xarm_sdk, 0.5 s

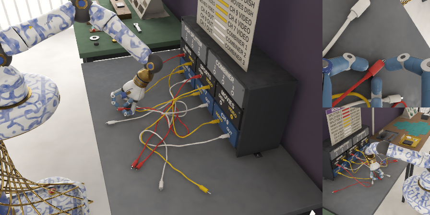R 461 -23 829, -53 15 -84, -16 95 27, 28, tips 0 -22 133, 19 11 133, -19 11 132. Base. Camera 318 -1071 1628, 23 76 -60, 96 -29 -1
arm.set_servo_cartesian([460.8, -22.9, 829.3, 162.3, -28.5, -162.0])
arm.set_gripper_position(170)
arm.move_thumb(0.0, -22.2, 132.5)
arm.move_index(19.3, 11.4, 132.6)
arm.move_middle(-18.9, 11.4, 132.3)
base.move(0.0, 0.0, 0.0)

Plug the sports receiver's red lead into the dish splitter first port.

arm.set_servo_cartesian([460.3, -22.8, 827.9, 162.3, -28.5, -162.1])
arm.set_gripper_position(119)
arm.move_thumb(0.0, -16.2, 132.5)
arm.move_index(15.3, 8.4, 132.6)
arm.move_middle(-14.9, 8.4, 132.3)
